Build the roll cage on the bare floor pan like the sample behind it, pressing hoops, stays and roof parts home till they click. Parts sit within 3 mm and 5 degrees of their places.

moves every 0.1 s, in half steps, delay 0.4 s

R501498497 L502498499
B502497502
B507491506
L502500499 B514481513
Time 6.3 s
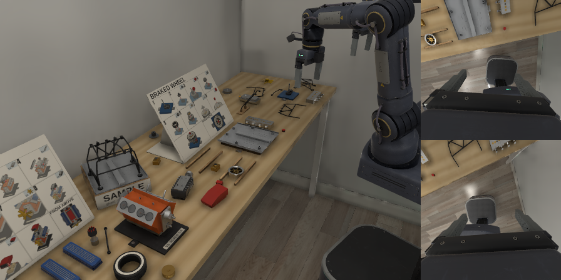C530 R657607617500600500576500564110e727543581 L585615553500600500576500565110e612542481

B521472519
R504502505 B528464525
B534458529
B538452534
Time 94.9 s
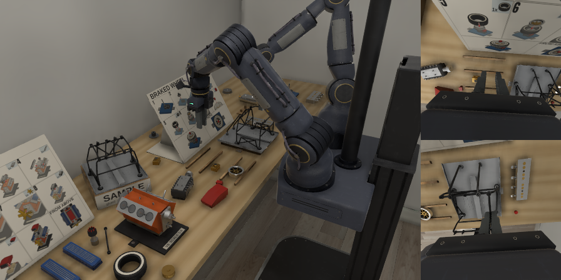C530 R547652575500600500554500584003e608544575 L484652541500600500554500584020e511558476

hold
hold
R501506497
R501496497
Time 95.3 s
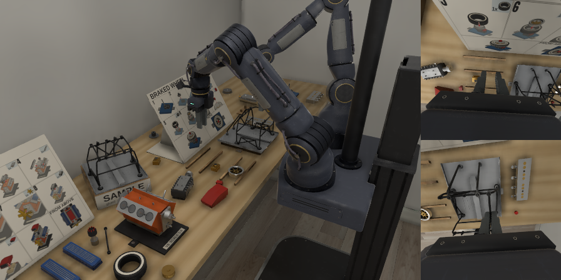C530 R547652575500600500554500584003e607544575 L485652541500600500554500584020e511558476

R501494497
hold
hold
hold
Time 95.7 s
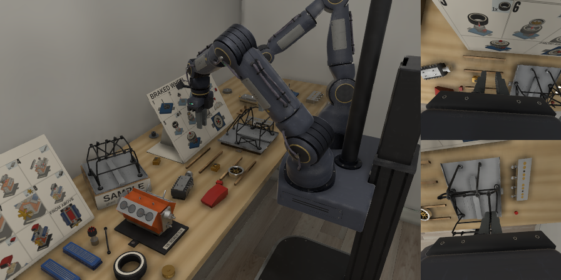C530 R547652575500600500554500584003e607544575 L484652541500600500554500584020e511558476

hold
R499496498
R499498498500500500515
L499500498
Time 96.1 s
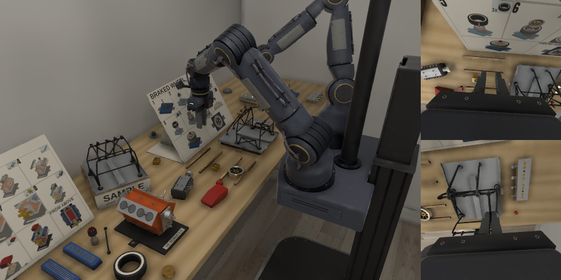C530 R547652575500600500554500584003e607544575 L484652541500600500554500584020e511558476

hold
hold
hold
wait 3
R502482499 L488498470503502501494
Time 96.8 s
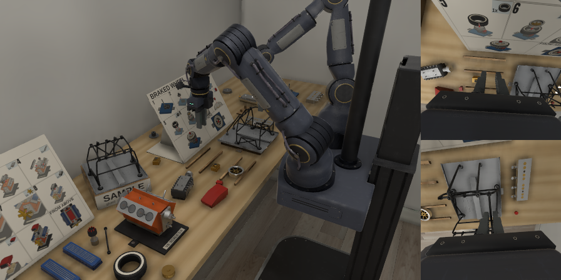C530 R546652575500600500554500584016e607544575 L484652541500600500554500584020e511558476

R500466504 L472496442503504501500e494494450
R489456526 L458496416505508502500
R476464556 L453498409507510501500
R465480582503504501500 L449498404508512503500
R458496598505508502500 L446498401508512503500
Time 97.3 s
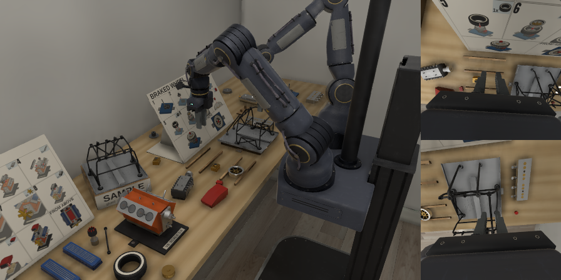C530 R546651575500600500554500584018e608544574 L483652540500600501554500584020e511558474

R455506601506512504500 L448498402509514505500
R455510601507514506500 L451498403509514505500
R455512601509516507500 L451496403509514505500
R455512601509516507500 L450496406509516505500
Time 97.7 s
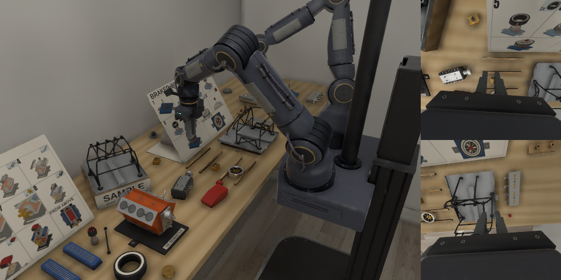C530 R541644585500600500555500584018e608544576 L473651521498600506560497580014e511556459

R454512602509518507500 L450498406509516507500
R455512605509520507500 L448498402509516507500
R454512604508520510500 L448498402508518510500
R454512604508518510500 L448496402508518510500
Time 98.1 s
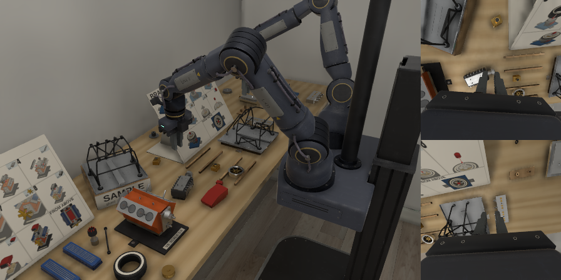C530 R532646607497600505563498578018e598548581 L462651500496599513568493573014e515555446

R454516604508518510500 L448496402510518509500
R455520599508518510500 L449498404510516509500
R457532598508516510500 L448498402510516509500e485532454
R460542590508514510500 L450498406508516510500e482538456
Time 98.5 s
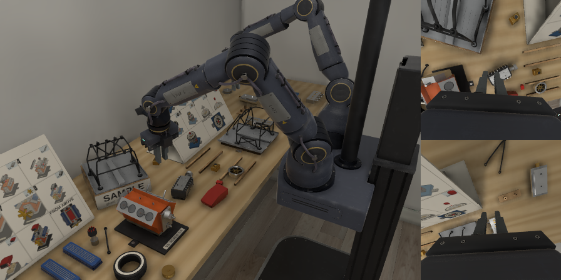C530 R522649629493599511573497569018e588556588 L451651480493598520576492564014e516556437

R469562571506514508500 L450498406508516508500
R476580551505512507500 L449498404508516510500
R487572527504506505500 L449502404508514510500
R495550509503502503504 L452510405506512508500
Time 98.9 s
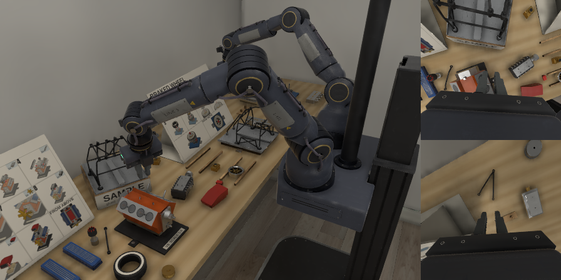C530 R512653650490598518581498559018e577568596 L439651460490595528584493553014e515561428

R499526503 L454526411506510508500
R500516500 L458544420506510508500
L468568440505510507500
L480582463505508507500
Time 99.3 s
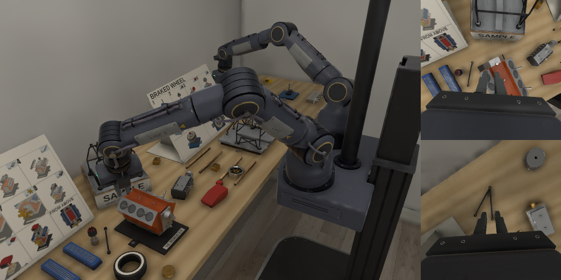C530 R507668662487597522585499553018e570581602 L428651439488593535590495543014e510571419

L492572486
L496550502
R503500501 L499526507
L500514506
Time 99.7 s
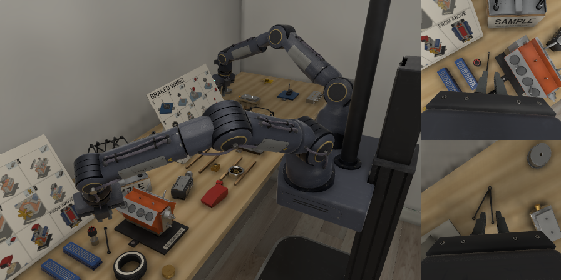C530 R506672662487597523585499552022e569583603 L419663422486590541594499535014e501591412

hold
hold
L503498501
hold
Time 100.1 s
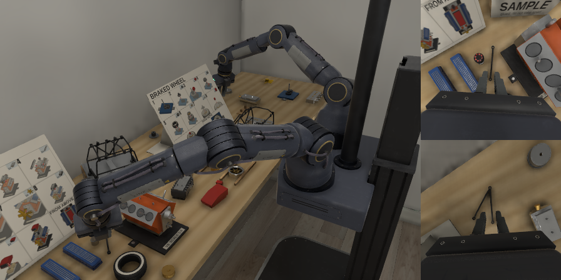C530 R506672662487597523585499552022e569583603 L417672421485590542594499534014e499595412

hold
hold
R503498501 L503496501
R503498503 L503496503
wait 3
